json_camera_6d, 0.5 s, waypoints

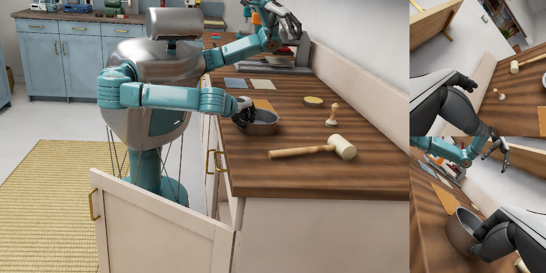R 132 -43 1122, 28 65 71, 66 -66 36, 1, tips 14 37 123, 20 53 126, 4 54 125. L 285 -361 1270, 13 95 27, -72 -9 68, 96, tips 15 12 123, 21 -106 124, 4 -106 125. Camera 965, 6 -90 -44
{"right": {"position": [0.132, -0.043, 1.122], "rotation": [-0.701, -0.366, 0.612, 0.658, -0.664, 0.356], "gripper": 0.001, "thumb": [0.014, 0.037, 0.123], "index": [0.020, 0.053, 0.126], "middle": [0.004, 0.054, 0.125]}, "left": {"position": [0.285, -0.361, 1.270], "rotation": [-0.676, 0.289, -0.678, -0.725, -0.094, 0.683], "gripper": 0.096, "thumb": [0.015, 0.012, 0.123], "index": [0.021, -0.106, 0.124], "middle": [0.004, -0.106, 0.125]}}

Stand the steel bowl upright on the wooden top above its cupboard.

{"right": {"position": [0.131, -0.043, 1.122], "rotation": [-0.701, -0.366, 0.612, 0.657, -0.666, 0.354], "gripper": 0.029, "thumb": [0.015, 0.022, 0.124], "index": [0.021, 0.072, 0.126], "middle": [0.004, 0.069, 0.125]}, "left": {"position": [0.285, -0.361, 1.270], "rotation": [-0.676, 0.289, -0.678, -0.724, -0.094, 0.683], "gripper": 0.096, "thumb": [0.015, 0.012, 0.123], "index": [0.021, -0.106, 0.124], "middle": [0.004, -0.106, 0.125]}}
